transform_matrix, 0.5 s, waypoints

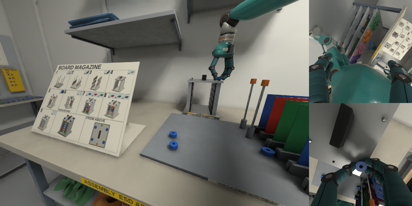R 308 -664 211, 2 -1 -100, -65 -76 0, 15, tips 0 -17 146, 12 15 146, -12 16 146. L 94 363 85, 40 -71 -58, 61 -27 75, 126, tips 0 75 145, 12 -74 147, -12 -74 147. Base. Head -46 16. Camera 173 -67 227, 67 -69 -28, -72 -70 0
right matrix: 0.760 -0.650 0.016 0.308 -0.650 -0.760 -0.009 -0.664 0.018 -0.003 -1.000 0.211; gripper: 0.015; thumb: 0.000 -0.017 0.146; index: 0.012 0.015 0.146; middle: -0.012 0.016 0.146
left matrix: 0.688 0.607 0.398 0.094 0.649 -0.271 -0.711 0.363 -0.324 0.747 -0.581 0.085; gripper: 0.126; thumb: 0.000 0.075 0.145; index: 0.012 -0.074 0.147; middle: -0.012 -0.074 0.147
base: 0.000 0.000 0.000
head: -0.801 0.280

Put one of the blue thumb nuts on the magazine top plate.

right matrix: -0.030 -0.999 0.009 0.308 -0.999 0.030 -0.011 -0.665 0.011 -0.009 -1.000 0.210; gripper: 0.001; thumb: 0.000 0.000 0.139; index: 0.012 0.002 0.141; middle: -0.012 0.003 0.141
left matrix: 0.688 0.607 0.397 0.094 0.650 -0.271 -0.710 0.362 -0.324 0.747 -0.581 0.085
